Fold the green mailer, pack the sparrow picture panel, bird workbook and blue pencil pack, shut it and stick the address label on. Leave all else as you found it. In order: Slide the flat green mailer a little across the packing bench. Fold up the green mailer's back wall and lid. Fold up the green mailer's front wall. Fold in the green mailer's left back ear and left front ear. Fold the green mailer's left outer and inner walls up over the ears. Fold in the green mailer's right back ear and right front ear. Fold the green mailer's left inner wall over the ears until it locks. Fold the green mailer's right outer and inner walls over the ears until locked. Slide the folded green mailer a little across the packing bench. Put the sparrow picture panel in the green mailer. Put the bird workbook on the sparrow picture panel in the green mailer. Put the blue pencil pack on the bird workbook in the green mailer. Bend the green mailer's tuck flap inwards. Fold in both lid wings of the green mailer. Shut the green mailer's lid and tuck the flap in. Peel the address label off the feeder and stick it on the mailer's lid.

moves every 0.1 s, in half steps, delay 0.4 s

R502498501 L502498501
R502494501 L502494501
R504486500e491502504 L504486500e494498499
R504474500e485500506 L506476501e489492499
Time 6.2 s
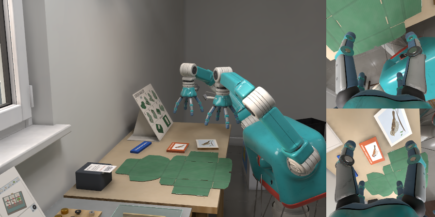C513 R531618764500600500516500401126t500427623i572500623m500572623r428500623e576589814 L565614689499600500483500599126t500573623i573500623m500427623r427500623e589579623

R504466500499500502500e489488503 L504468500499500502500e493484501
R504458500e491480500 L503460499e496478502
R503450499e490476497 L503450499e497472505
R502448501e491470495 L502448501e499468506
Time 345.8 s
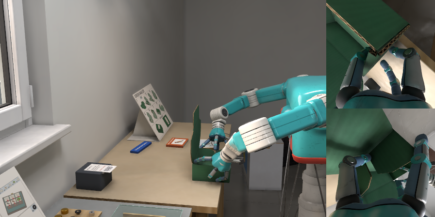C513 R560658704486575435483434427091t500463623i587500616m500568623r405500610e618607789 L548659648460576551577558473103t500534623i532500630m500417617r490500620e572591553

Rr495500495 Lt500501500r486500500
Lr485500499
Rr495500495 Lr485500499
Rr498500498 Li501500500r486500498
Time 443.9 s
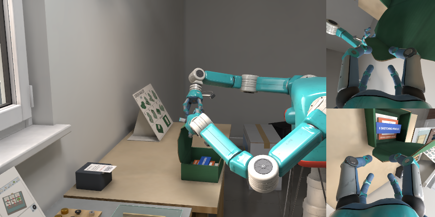C513 R534616730486581443417459461053t500467623i534500623m500533623r467500623e612584773 L529604654491519598475594479053t500533623i534500623m500466623r466500623e579622551

L487498433461484423500
L480502450461486427500
L470510480461492450500
L456518512463498479500
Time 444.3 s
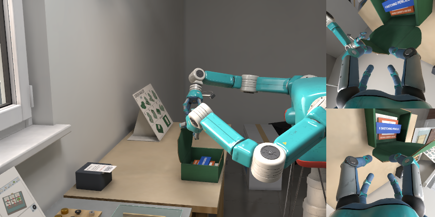C513 R534616730487581443417459461053t500467623i534500623m500533623r467500623e612585773 L529604638496543590517589458053t500533623i534500623m500466623r466500623e578607540

L438536545465504501500
L429546563468508512500
L454532548478506510500
hold
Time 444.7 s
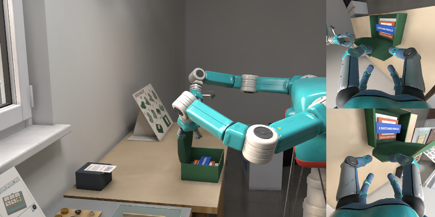C513 R534616730486581443417459461053t500467623i534500623m500533623r467500623e612585773 L525606627516566574559553440054t500533623i534500623m500466623r466500623e571594545

hold
hold
L501498503
hold
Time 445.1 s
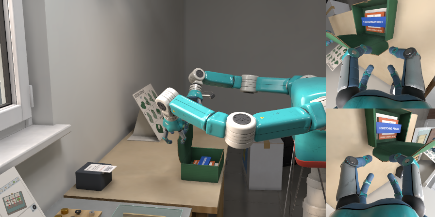C513 R534617730486581443417459462053t500467623i534500623m500533623r467500623e612585773 L512614637516581557556540427054t500533623i534500623m500466623r466500623e561589566

L500496500
L499496502
hold
hold
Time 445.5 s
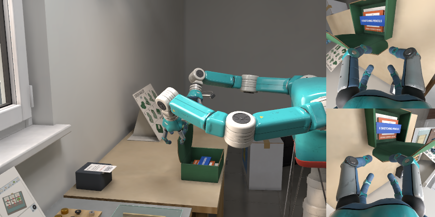C513 R534616730486581443417459462053t500467623i534500623m500533623r467500623e612585773 L512615637515581556555540427054t500533623i534500623m500466623r466500623e561589566

hold
R501512489t500505500i495500500m500495500r504500500 L506512510t500496500i495500500m500505500r505500500
R500526479500502500500 L506526522502502501500
R498532476t500505500i495500500r504500500 L506532526500504500500t500496500i494500500m500505500r505500500
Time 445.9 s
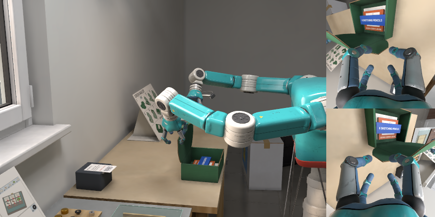C513 R534616730486581443417459461053t500467623i534500623m500533623r467500623e612585773 L512615638515581556555540427054t500533623i534500623m500466623r466500623e561589566

R497530477500502500500t500505500i495500500m500495500r504500500 L506530526500504500500t500496500i494500500m500505500r505500500
R498530478t500505500i495500500m500495500r504500500 L506530526t500496500i494500500m500505500r505500500e499512513
R498528478500502500500t500505500i495500500r504500500 L505528524500502500500t500496500i494500500m500505500r505500500e499508513
R499516486t500505500i495500500m500495500r504500500 L504516514t500496500i494500500m500505500r505500500
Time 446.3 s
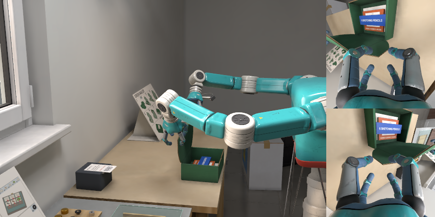C513 R534620728486581443417459462047t500470623i531500623m500531623r469500623e611586773 L512618640516581557555541427048t500531623i531500623m500469623r469500623e561591567

Rt500505500i495500500m500495500r504500500 Lt500496500i494500500m500505500r505500500
Rt500505500i495500500m500495500r504500500 L503496499t500496500i494500500m500505500r505500500
Rt500505500i495500500m500495500r504500500 Lt500496500i494500500m500505500r505500500
Rt500505500i495500500m500495500r504500500 L502496501t500496501i494500500m500505500r505500500
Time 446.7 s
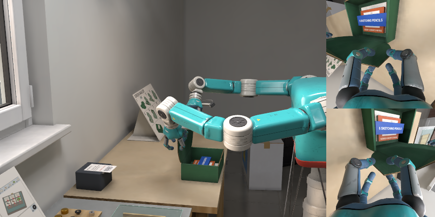C513 R533627723486581443417459463036t500476623i525500623m500525623r474500623e610590771 L513625646517581556553541426038t500526623i525500623m500475623r474500623e560594571

Rt500505500i495500500m500495500r504500500 Lt500496501i494500500m500505500r506500500
Rt500505500i495500500m500495500r504500500 Lt500495500i493500499m500505500r506500500
Rt500505500i495500500m500495500r504500500 Lt500494500i499500499m500505500r506500500
Rt500505500i495500500m500495500r504500500 Lt500494500m500506500r506500500
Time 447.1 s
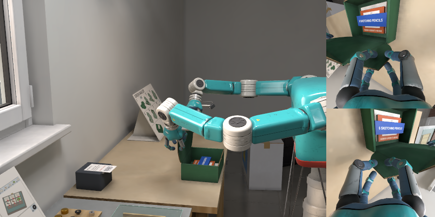C513 R533628722486581443416459463025t500482623i520500623m500520623r478500623e610591771 L513626646517581556553540426028t500521623i518500624m500480623r480500623e560594571

Rt500505500i494500500m500495500r505500500 Lt500494500m500506500r506500500
Rt500505500i494500500m500495500r505500500 Lt500497500m500506500r506500500
Rt500502500i494500500r505500500 Lt500500499m500506499r506500499
Rt500500499i494500499m500499499r505500500 Lm500506499r507500499
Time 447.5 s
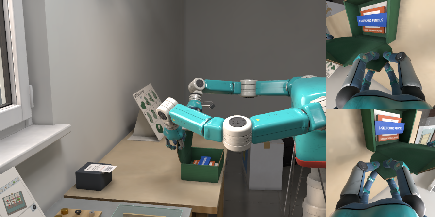C513 R533628722486581443416459463014t500488623i515500623m500515623r482500623e610591771 L513626647517581556553540426017t500515623i513500624m500485623r486500624e560594571

R503498499500502500500i494500499r505500500 L503498499500498500500t500497498i499500499m500503498r503500498
R509498496500518500500t500503499i496500498m500496498r502500499 L511498497499482502500t500484492i482500490m500519488r519500487
R518498492500536500500t500515492i480500487m500479488r518500489e533492539 L519496495499462502500t500474483i468500476m500532471r533500470
R528498486500554500500t500525482i466500470m500465473r532500473e544488548 L530496496499444502500t500470476i463500466m500538459r539500458
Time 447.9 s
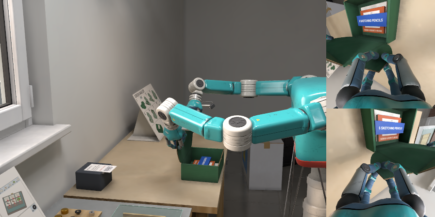C513 R533628722486581443416459463007t500492624i509500624m500512624r487500623e610591771 L513626647517581556553540426008t500512624i514500623m500491624r491500624e560594571

R530498483500566500500t500530474i460500456m500460460r539500461e541484542 L534494501499432502500i465500467r539500458
R530496480500570500500m500462462r537500463 L535494506502428501500t500473478r538500459
R527498476500568500500i461500458e513490514 L535496511502430501500m500537461e513506473
R521498471500570500500t500528476e496522495 L535498515500428500500e503520499
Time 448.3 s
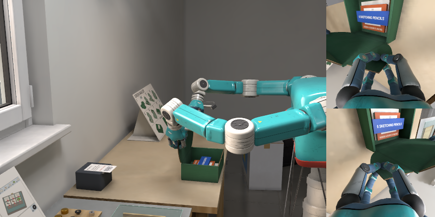C513 R534628722478581446412459475004t500493623i507500624m500510623r489500623e614590775 L515626646509581558563540434001t500509622i510500621m500494623r494500623e562595565

R518498469498574499500r536500464e477536476 L534496521500424500500e492516523
R513498466497578501500 L531496527500422500500
R506498465500576500500 L526496531500424500500
R504498465500570500500 L521496532500430500500
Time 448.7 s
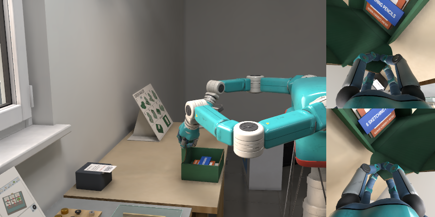C513 R540628718454581464411459520000t500495622i507500623m500508622r491500622e621586782 L521626647478581554587542474000t500507622i510500621m500494622r494500623e566595554

R501498470498560499500 L516496532502438501500e478496579
R498500476498548499500 L513496526502450501500e484492569
R499500481500534500500 L510496519500466500500t500474479i466499468m499537460
R503502486502522505500 L510500510502480505500
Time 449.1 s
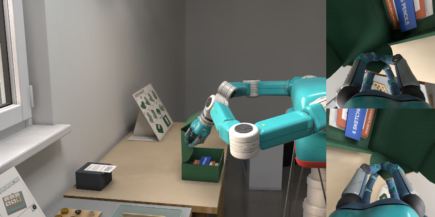C513 R542627712442581494436458564000t500495622i506500623m500508622r491500622e613591774 L527626651452581533587542526000t500508622i509500621m500494622r494500623e563598563

R515510490504510518500 L519506504504492518500
R526518491507502529500 L529514498507498529500
R532522493508500534500 L532520495507500536500
R530528492509500537500 L532526495510502540500i466499468m499537459r538499458
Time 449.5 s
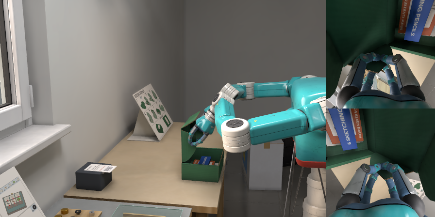C513 R542627707443581516463458583000t500495622i506500623m500508622r491500622e605592763 L529626655443581513571541557000t500508622i509500621m500494622r494500623e560597577

R530532492509500542500e508538493 L532532495510502543500
R527536492510500543500m501462462r535500466e508540491 L531536494509502542500
R523538492511500541500 L525538496509500542500i466499468m499537459r538499459
R519534495510498535500e515558490 L520536497506502538500t499474479i466499468m499537458r538499458
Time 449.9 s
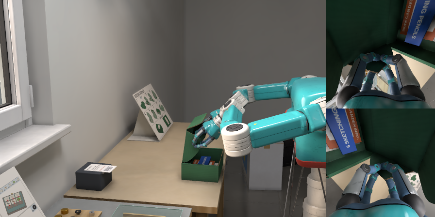C513 R546630706429567522477448582000t500495622i506500623m500508622r491500622e606597763 L533629655427567514559552562000t500508622i509500621m500494622r494500623e561602576

R514528499509494528500e523558499 L514530496501506531500i466499468m499538458r538499458
R510520503512490519500e525540509 L508522493497510521500i466499468m499538458r538499458
R504508505514488508500e521516516 L502512492491514511500t499474480i466499468m498538458r538499458
R502502505512490500500e513502517 L498506495489512503500t499475480i466499468m498538458r538499458
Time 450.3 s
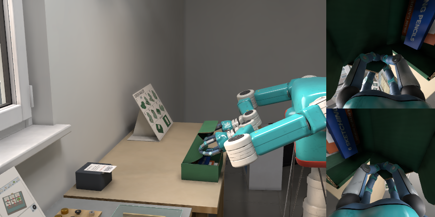C513 R552637704412539526495437578000t500495622i506500623m500508622r491500622e607606761 L539635653410539519541562567000t500508622i509500621m500494622r494500623e564611574

L499504497t499475480i466499468m498538458r538499458
Lt499474480i466499468m498538458r538499458
Lt499474480i467499469m498538458r538499458
Lt499474480i467499469m498538458r538499458
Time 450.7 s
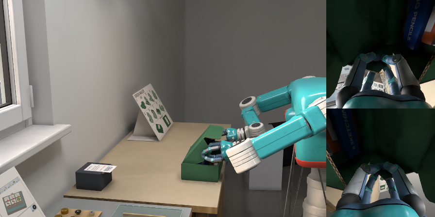C513 R554641704406524522500431572000t500495622i506500623m500508622r491500622e612614763 L541638652406524525534569564000t500508622i509500621m500494622r494500623e566614572

Lt499485490i479499485m498526480r526499480
Rt501528475i461500457m501462461 Lt500498499i498500499m500503499r503500499
Lt500501500i501500500m500499500r499500500
Rt501528475m501462461 Lt500502500i503500500m500498500r498500500
Rt501528475m501462461 Lt500503499i503500499m500497499r497500499
Rt501528475m501462461 Lt500507499i508500500m500491499r490500499
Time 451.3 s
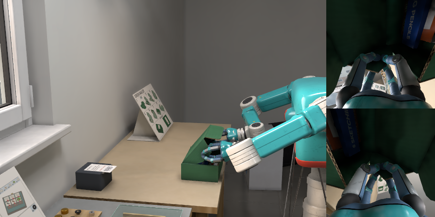C513 R555641705405524521498429571000t500495622i506500623m500508622r491500622e613614764 L541639652407524526535570562002t500509622i509500621m500493623r494500623e566613571

Rt501528475m501462461r535499467 Lt500510500i510500501m500488499r487500499
Rt501528475m501462461r535499467 Lt500509501i508500502m500489500r489500500
Rt501528475m501462461r535499467 Lt500504501i502500502m500494501r494500501
Rt501528475m502462461r535499467 Li500500501m500498501r499500501
Rt501528475m502462461r535499467 L505496498
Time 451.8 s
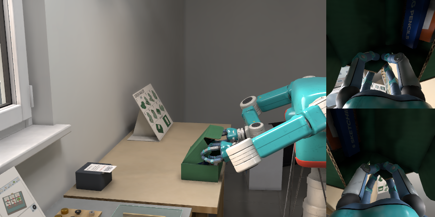C513 R554641705405524521498429571000t500495622i506500623m500508622r491500622e613614764 L541639652407524526536570561010t500513622i513500621m500489622r490500623e566613571

Rt501528475i461499457m502462461r535499467 L519492495
Rt501528475i461499457m502462461r535499467 L532492493
Rt501528475i461499457m502462461r535499467 L540494490
Rt501528475i461499457m502462461r535499467 L540496486
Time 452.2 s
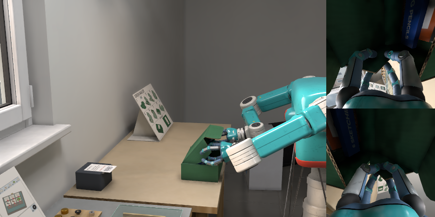C513 R554641705405524521498429571000t500495622i506500623m500508622r492500622e613614764 L541639652407524526536571561027t500520623i520500623m500480623r479500623e566613571

Rt501528475i461499457m502462461r535499468 L531498478e516526479
Rt501528475i461499457m502462461r535499468 L515500465e521520459
Rt501528475i461499457m502462461r535499468 L497498452
Rt501528475i461499457m502462461r534499468 L477496443
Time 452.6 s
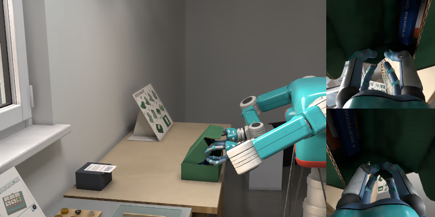C513 R554641705405524521498429571000t500495622i506500623m500508622r492500622e613614764 L547638650407525526536571561027t500520623i520500623m500480623r480500623e567615571

Rt501528475i461499457m502462461r534499468 L456490436i491500497
R501500514503502499500t501529475i461499457m502462461r533499469 L453488441i480500495e510454434
Ri461500458r535500464 L471490458i467500492e506470462
L496496491i486500496
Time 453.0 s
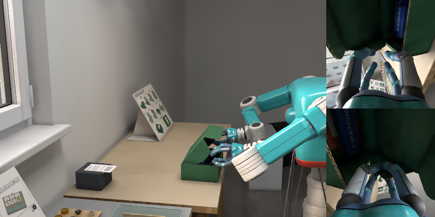C513 R554641704405524520497429571000t500494622i506500623m500508622r492500622e613614763 L551639644407525527537571560027t500520623i528500625m500480623r480500623e570618564

R501500503 L500498500502500501500i498500500
Li503500502
Li503500501
L481492494494504490500t500508500i510500500m500492500r492500500e503482483
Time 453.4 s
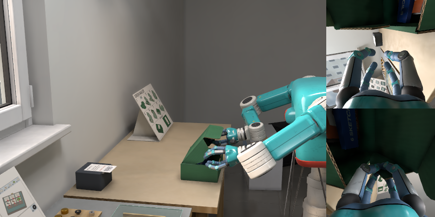C513 R554641704405524521497429570000t500494622i507500623m500508622r492500622e613614764 L543638634407525526536571560027t500520623i520500623m500480623r480500623e572610551

L439480477480512470500t500516500i518500500m500484500r483500500e504430452
L413468467468520459500t500523500i525500500m500476500r476500500e503380442
L431454475462528458500t500521500i524500500m500477500r477500500e502364460
L460446489458536460500t500514500i516500500e502374480
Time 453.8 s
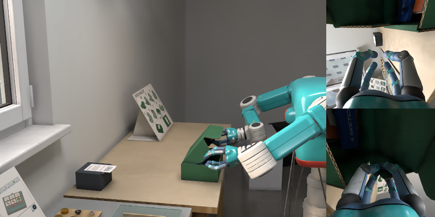C513 R554641704405524520497429570000t500494622i507500623m500508622r492500622e613614764 L543638633407524527536571561027t500520623i518500623m500480623r480500623e572610551

Re500502500 L474438497457540462500e500386500
L480432503458542465500e497402517
L486428508455544465500
L496430516451550465500
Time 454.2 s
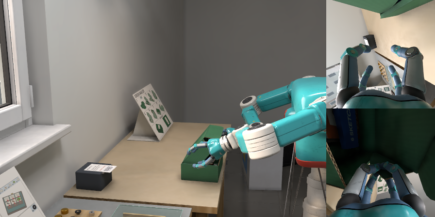C513 R554641705405524520497429570000t500494622i507500623m500508622r492500622e613614764 L529632629421553530561570538069t500542623i540500623m500460623r460500624e573589541

L514430536451556465500
L541432565452562468500
Rt500528476r536500462 L557444585456560473500
L560464594463554477500
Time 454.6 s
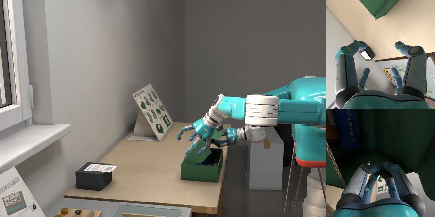C513 R554641705405524521497429570000t500494622i507500623m500508622r492500622e613614764 L524619629447580528582557493083t500548623i548500623m500452623r452500623e572567544

L556484596475542479500e480484617
L549496599487528483500
L546504602493518484500
L543512607495516484500
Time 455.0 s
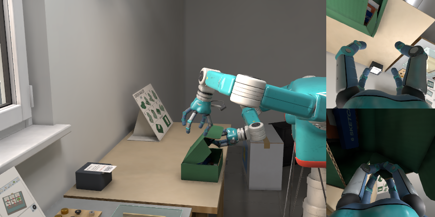C513 R554641705405524521497429570000t500494622i507500623m500508622r492500622e613614764 L532605641477597512577526441084t500548623i548500623m500451623r452500623e565556565

L540522612495518484500
L538534620495518484500e520528631
L532534598497514489500
L518518549500506496500
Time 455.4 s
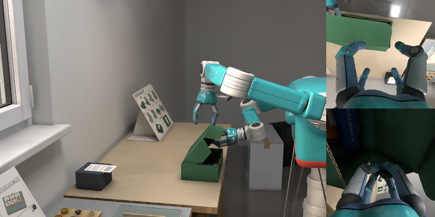C513 R554641705405524521497429570000t500494622i507500623m500508622r492500622e613614764 L544604662493600502562506422084t500548623i548500623m500451623r452500623e562555590

hold
hold
L500498500
Rt500517489i474500480m499475482r524500482 L501506503
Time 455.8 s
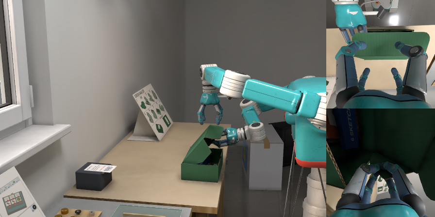C513 R554641705405524520497429570000t500494622i507500623m500508622r492500622e613614764 L552611686505600498552496414084t500548623i548500623m500451623r452500623e565561616

Rt500502499i497500499m500497499r503500499 L504520505500498500500
Rt500499500i501500500m500501500r499500500 L507532504500496500500
Rt500498500i503500500m500503500r497500500 L507536504500496500500
Rt500497499i503500499m500503499r497500499 L505530503
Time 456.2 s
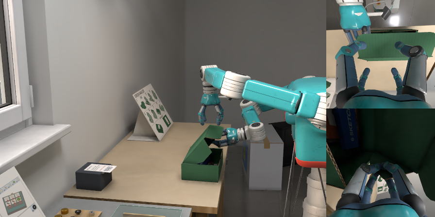C513 R554641705405524521497429570000t500494622i507500623m500508622r492500622e613614764 L553612688505600499551496414084t500548623i548500623m500451623r452500623e566562617

Rt500493500i509500500m500507500r493500500
Rt500487500i514500499m500512500r487500500 L503502499
Rt500487500i513500499m500510500r489500501
R508496498t500493500i507500500m500505500r495500501
